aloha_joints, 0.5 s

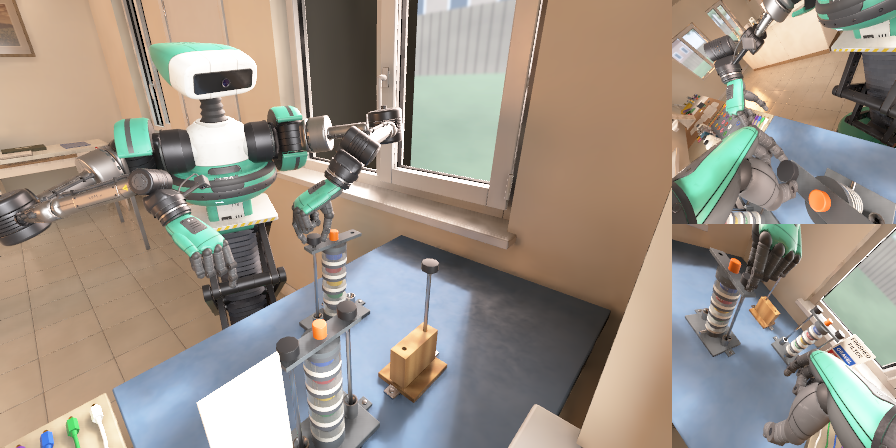R joints 75 53 -65 125 65 -70 29, 453 -74 214, 1 -1 -100, 76 64 1, 49, tips 15 3 124, 15 90 125, 6 44 75, -10 40 66, -22 39 59. L joints 109 55 -98 100 130 -73 -64, 451 140 255, 0 0 -100, 23 97 0, 15, tips 15 -26 124, 15 -67 125, 7 -45 63, -10 -42 56, -22 -42 51. Torso joints 245. Base. Camera 1095 -56 583, -85 33 -41, 38 92 -5
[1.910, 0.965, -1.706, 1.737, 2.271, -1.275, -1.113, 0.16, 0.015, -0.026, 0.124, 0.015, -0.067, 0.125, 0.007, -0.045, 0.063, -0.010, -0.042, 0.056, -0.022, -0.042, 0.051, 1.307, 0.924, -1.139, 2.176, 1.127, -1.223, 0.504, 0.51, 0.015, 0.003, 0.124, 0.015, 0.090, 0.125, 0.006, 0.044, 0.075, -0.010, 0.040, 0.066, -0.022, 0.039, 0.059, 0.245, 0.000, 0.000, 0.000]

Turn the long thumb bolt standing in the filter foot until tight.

[1.862, 0.839, -1.669, 1.584, 2.329, -1.493, -1.418, 0.00, 0.017, -0.043, 0.120, 0.018, -0.051, 0.121, 0.007, -0.045, 0.063, -0.010, -0.042, 0.057, -0.022, -0.042, 0.051, 1.305, 0.924, -1.141, 2.174, 1.126, -1.220, 0.503, 0.51, 0.015, 0.003, 0.124, 0.015, 0.090, 0.125, 0.006, 0.044, 0.075, -0.010, 0.040, 0.065, -0.021, 0.039, 0.059, 0.246, 0.000, 0.000, 0.000]
